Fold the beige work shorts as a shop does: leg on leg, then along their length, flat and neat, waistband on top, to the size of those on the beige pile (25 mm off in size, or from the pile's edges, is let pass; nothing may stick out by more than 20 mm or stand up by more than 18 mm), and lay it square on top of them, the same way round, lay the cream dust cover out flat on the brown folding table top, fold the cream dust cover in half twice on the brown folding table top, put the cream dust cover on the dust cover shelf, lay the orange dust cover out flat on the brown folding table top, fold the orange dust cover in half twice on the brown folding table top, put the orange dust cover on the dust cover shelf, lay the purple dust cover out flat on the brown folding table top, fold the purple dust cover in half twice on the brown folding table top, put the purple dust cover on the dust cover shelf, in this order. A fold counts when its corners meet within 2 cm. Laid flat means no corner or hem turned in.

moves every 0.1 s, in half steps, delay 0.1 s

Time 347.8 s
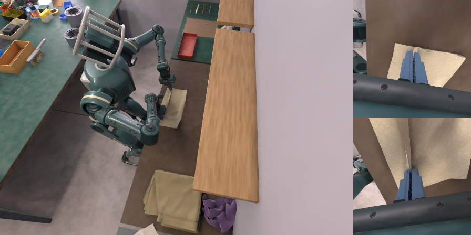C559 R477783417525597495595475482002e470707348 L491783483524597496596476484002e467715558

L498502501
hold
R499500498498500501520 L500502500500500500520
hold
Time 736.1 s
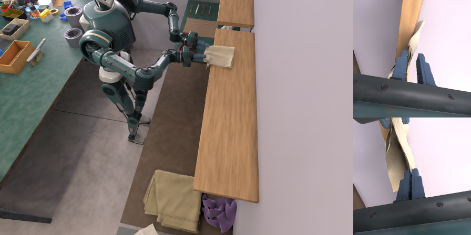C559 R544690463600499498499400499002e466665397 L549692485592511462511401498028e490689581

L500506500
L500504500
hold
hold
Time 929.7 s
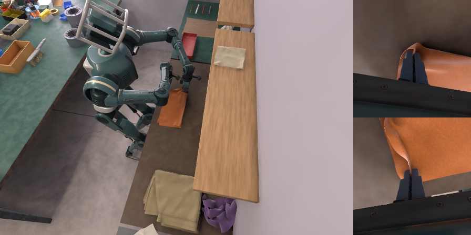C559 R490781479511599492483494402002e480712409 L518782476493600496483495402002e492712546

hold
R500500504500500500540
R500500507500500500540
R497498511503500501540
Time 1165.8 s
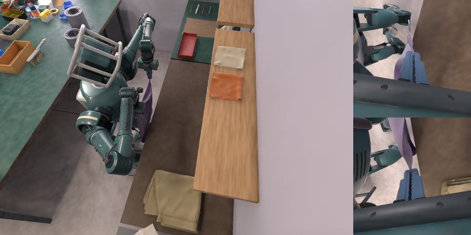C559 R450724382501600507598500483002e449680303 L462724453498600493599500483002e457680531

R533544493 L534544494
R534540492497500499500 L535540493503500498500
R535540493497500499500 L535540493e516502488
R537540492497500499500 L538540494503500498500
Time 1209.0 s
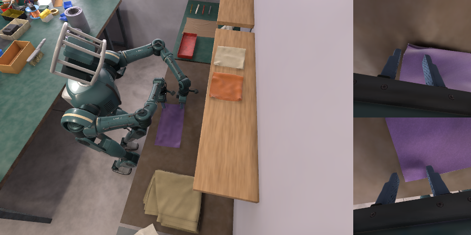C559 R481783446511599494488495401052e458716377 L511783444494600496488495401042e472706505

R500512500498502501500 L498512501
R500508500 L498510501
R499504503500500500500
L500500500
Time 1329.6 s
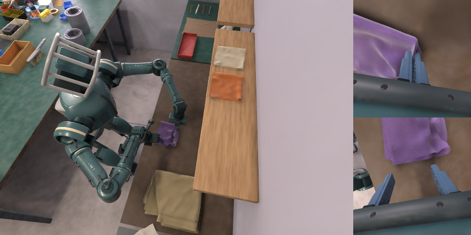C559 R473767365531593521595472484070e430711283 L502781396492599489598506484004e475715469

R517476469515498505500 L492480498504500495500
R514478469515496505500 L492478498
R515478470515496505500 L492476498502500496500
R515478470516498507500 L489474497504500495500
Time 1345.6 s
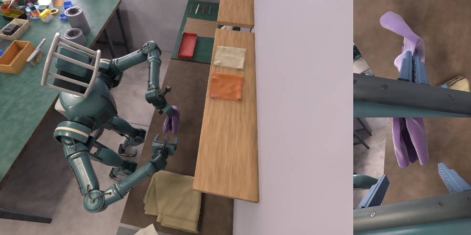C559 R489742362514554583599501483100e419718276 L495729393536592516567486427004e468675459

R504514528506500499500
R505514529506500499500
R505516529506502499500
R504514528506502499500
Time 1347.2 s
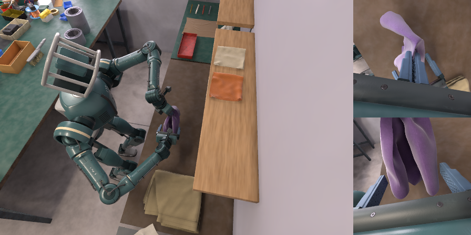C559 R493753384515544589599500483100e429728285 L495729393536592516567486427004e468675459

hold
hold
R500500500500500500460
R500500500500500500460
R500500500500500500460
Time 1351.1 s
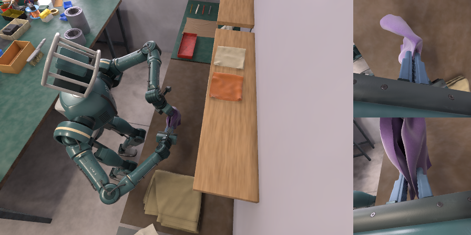C559 R493753384515544588599500483013e429728285 L495729393536592516567486427004e468675459

R500500500500500500496
hold
R500500500500500500497
hold
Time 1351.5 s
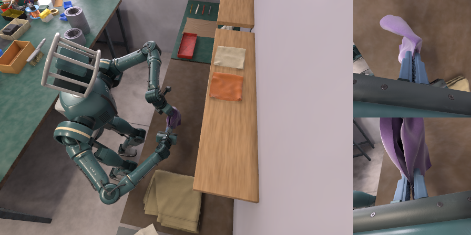C559 R493753384515544588599500483004e429728285 L495729393536592516567486427004e468675459

R500500500500500500497
hold
hold
R500500500500500500505
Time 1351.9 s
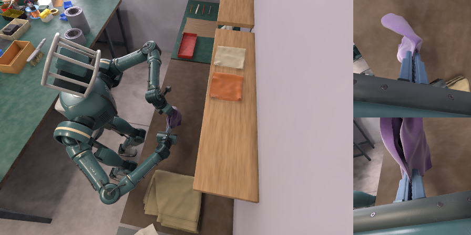C559 R493753384515544588599500483003e429728285 L495729393536592516567486427004e468675459

hold
hold
hold
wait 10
R497496495496500500500 L499502503497496502500
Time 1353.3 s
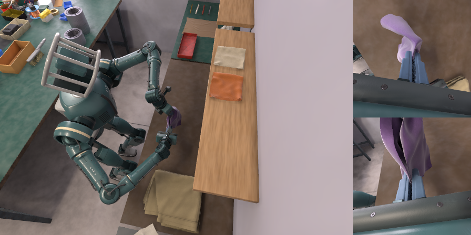C559 R493753384515544588599500483003e429728285 L495729393536592516567486427004e468675459

R496492489488502500500 L498502504496492505500
R495488484482502501500 L497504506492490507500
R494486482478500501500 L497504506492486509500e499502514
R493482483475500501500 L496506509490484510500
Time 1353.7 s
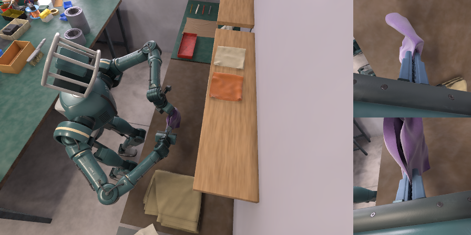C559 R492750381516554582598498482003e429721283 L494730394530594514573486433004e469676461

R490480483473500502500e505448497 L496504509489484509500
R491482484473500502500e507444500 L495506507489484509500
R493484488476502502500 L494506506489484509500
R494484490475502501500 L495506507489484509500
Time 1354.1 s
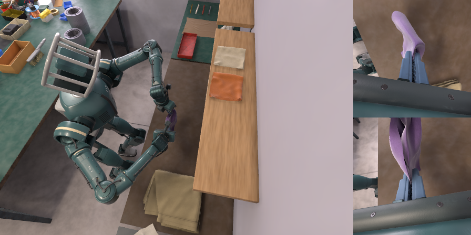C559 R490746377516569570598496482003e431710283 L493732395522597509582486444004e469678465

R492482491475500501500 L495506507488484507500
R491480492475500501500 L495508507488484507500
R491480492475502501500 L494508506488484507500
R493482492473502502500 L496506505488484507500
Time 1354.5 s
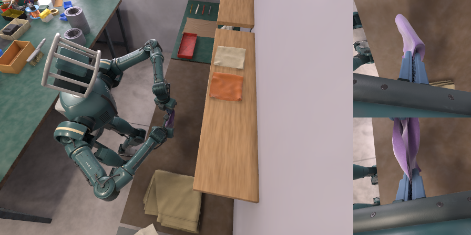C559 R488742375517581556598492482003e433702286 L492733397517599502588486456004e469681470

R494484494473502502500 L497506506488484507500
R494484494475502501500 L495506507487484505500
R493482495475502501500 L494504506487484505500
R494482497475502501500 L495504507487484505500
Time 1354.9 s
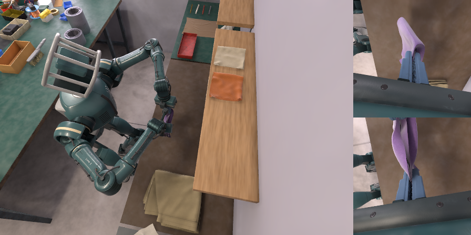C559 R487739374517591538598489482003e436694291 L491734398513599493594486468004e469683475

R495484499475504501500e512458528 L497504506486484504500
R495484499478504501500e511464526 L497504506486484504500
R495486499482502501500e510470525 L497502506489486504500
R497490499487500501500 L499502505493490504500
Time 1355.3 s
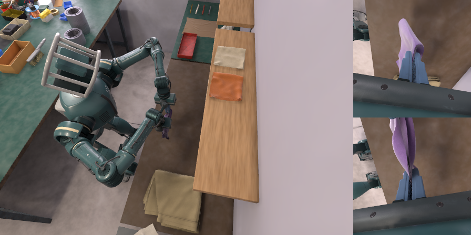C559 R486735374517596523597487482003e438686297 L490735399511598484597486480004e468685481

R499492498489500502500 L499502503497494502500
L499502503
hold
R499500498
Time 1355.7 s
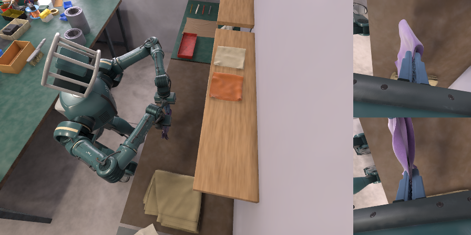C559 R486734374517597518598486483003e439684299 L489735399510598482598487483004e467686482

hold
hold
hold
R499500498
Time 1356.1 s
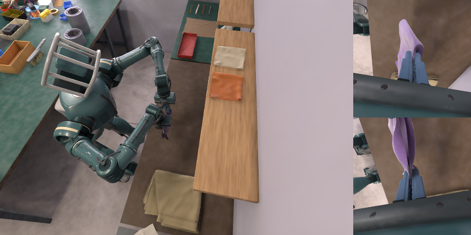C559 R486734374517597518598486483003e439684299 L489735399510598482598487483004e467686482

hold
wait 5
R499496498 L502498503
R499488498e497488499 L502490503e498484501
R499476498e497476499 L502478503e498470501
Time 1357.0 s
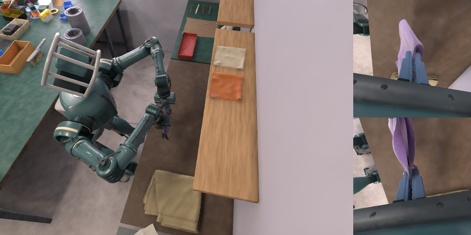C559 R486734374517597518598486483003e439683299 L489734399510598482598487483004e467685482

R499466498e499466498 L501466502e498462501
R499456498e499460498 L501458502e500458500
R499448498e497454499 L501450502e500454500
R499450498e497456499 L501452502e498454501
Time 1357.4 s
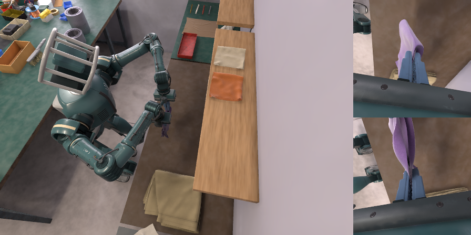C559 R485725374517597518598486483003e439674299 L489726399510598482598487483004e467676482

R502456499e499460498 L502456503e498458501
R502462499e499462498 L502464503e500462500
R500460500e499462498 L502464503e500460500
R499462498499500498500e499462498 L501464502e500460500
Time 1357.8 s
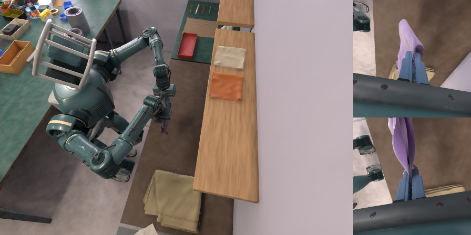C559 R486716374517597518598486483003e439665299 L489716399510598482598487483004e467667482

R499460498e499462498 L501460502e500460500
R500460500e499462498 L501464502e500462500
R500462500e499462498 L502466503e500462500
R500462500e498462497 L502464503e500462500
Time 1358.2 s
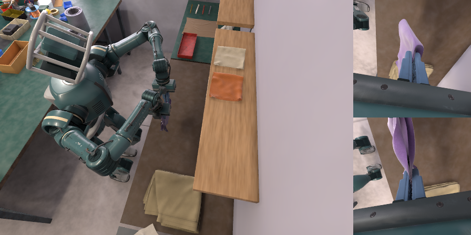C559 R486707374518597517597485483003e439657299 L489708399510598482598487483004e467659482

R499462498e498462497 L501464502e500460500
R499462498e498462497 L501464502e500460500
R501460497e498462497 L501462502e500460500
R502462499e499462498 L502462503e500462500
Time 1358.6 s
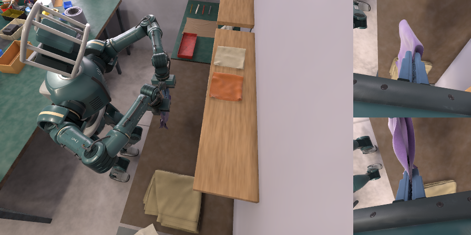C559 R486698374518597517597485483003e439648299 L489698399510598482598487483004e467650482

R500462500e499464498 L502464503e500462500
R500464500e498464497 L502466503e500462500
R499464498e498464497 L501466502e500462500
R499468498e500466496 L501470502e501464502
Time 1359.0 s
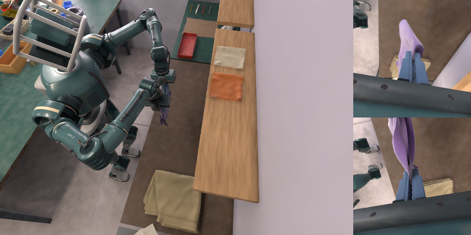C559 R486691374518597517597485483003e439640299 L489691399510598482598487483004e467642482

R499476498e500472496 L501480502e501470502
Re498484497 L502492503
hold
hold
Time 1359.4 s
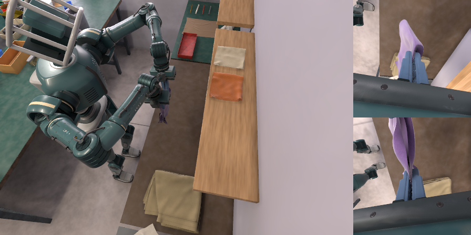C559 R485687374518597517597485483003e439636299 L489687399510598482598487483004e467638482

hold
hold
B502498500
B511493500
B523485500
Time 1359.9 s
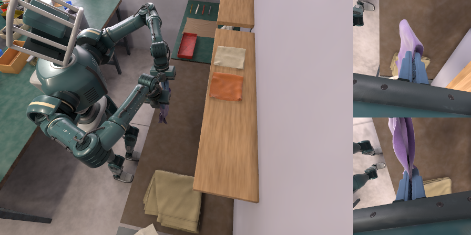C559 R486687374518597517597485483003e440636297 L490687399510598482598487483004e469638481

B533478500
R506502494 B537475500
B532478500
B521486500
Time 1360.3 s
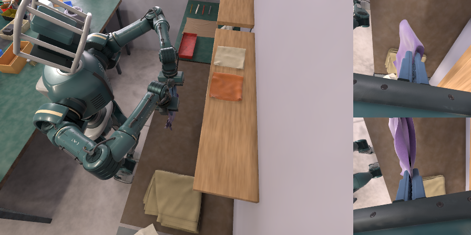C559 R499687362517597517597486483003e453636286 L503687386510598482598487483004e481638469

hold
hold
L497498506
hold
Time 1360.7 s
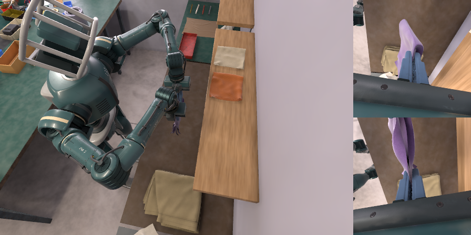C559 R501687360518597517597485483003e455636284 L505687384510598482598487483004e483638468

hold
hold
hold
R500500500 L498500501500500500500
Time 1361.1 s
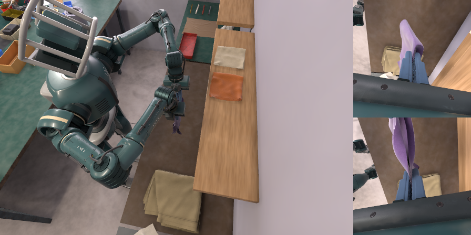C559 R501687359518597517597485483003e455636284 L505687384510598482598487483004e483638468

R500500500 L500500500
hold
hold
hold
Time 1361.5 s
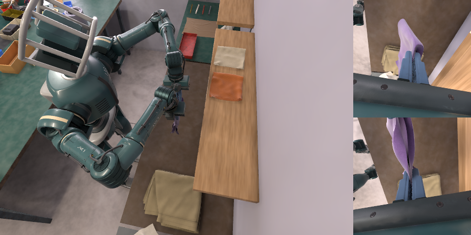C559 R501687359517597517597486483003e455636284 L505687384510598482598487483004e483638468

hold
hold
hold
hold
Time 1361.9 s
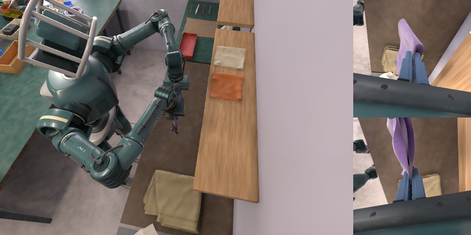C559 R501687360517597517597486483003e455636284 L505687384510598482598487483004e483638468

hold
hold
hold
hold
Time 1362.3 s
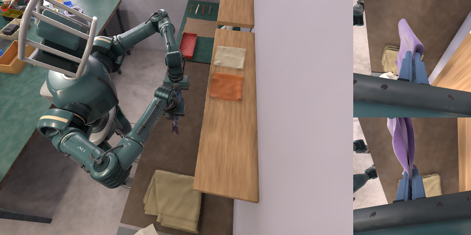C559 R501687360517597518597486483003e455636284 L505687384510598482598487483004e483638468

hold
hold
hold
hold
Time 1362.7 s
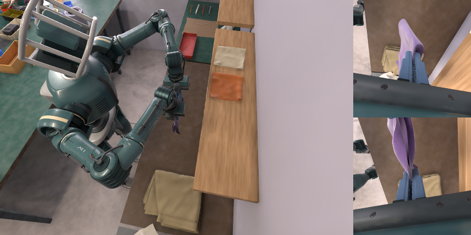C559 R501687359517597518597486483003e455636284 L505687384510598482598487483004e483638468

hold
hold
hold
hold
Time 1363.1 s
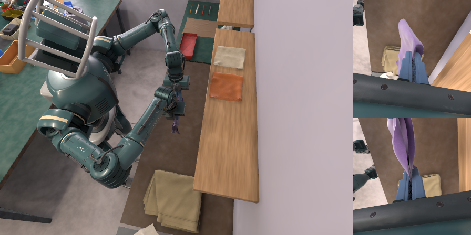C559 R501687359517597518597486483003e455636284 L505687384510598482598487483004e483638468

hold
hold
hold
hold
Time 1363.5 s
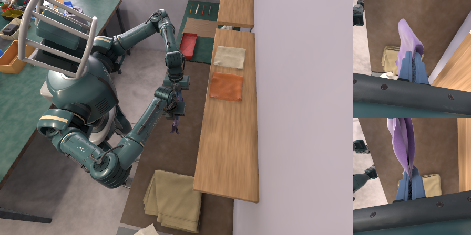C559 R501687359517597518597486483003e455636284 L505687384510598482598487483004e483638468

hold
hold
hold
hold
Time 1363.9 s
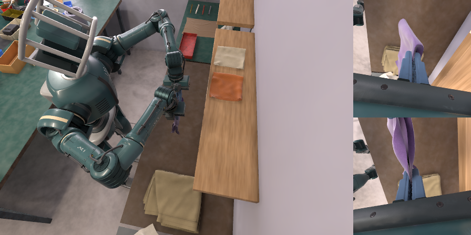C559 R501687360517597518597486483003e455636284 L505687384510598482598487483004e483638468

R511496496498500497500 L512498497500500496500
R526494492498500492500 L526494492500500493500
R540492486497500488500 L541490488498500489500
R551490484498500485500 L551490484498498485500
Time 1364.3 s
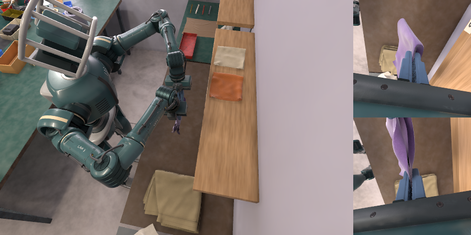C559 R506686358522596516597480483003e455636285 L510686383515597481597482483004e483638466

R557488483497500483500 L555490484496498481500
R558490485497500483500 L557490483498500480500
R558492485496500481500e503496505 L558492485498500480500e503496482
R559494487496500481500e504496507 L558496485498500480500e503496485
